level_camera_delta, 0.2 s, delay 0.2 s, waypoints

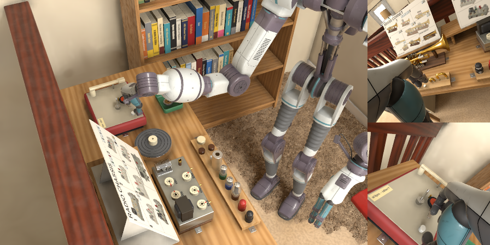R -230 1305 1236, 0 100 0, -57 0 82, 25, tips 24 26 134, 25 90 136, 9 55 93. L 462 1192 680, 0 100 0, 68 0 73, 119, tips 21 14 152, 30 -130 154, 6 -130 154. Base. Camera 1404, 0 75 66, 100 0 0

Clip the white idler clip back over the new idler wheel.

R501521500500500500490t501506499i501491500m500500500 L499500500500500500500 B500500500
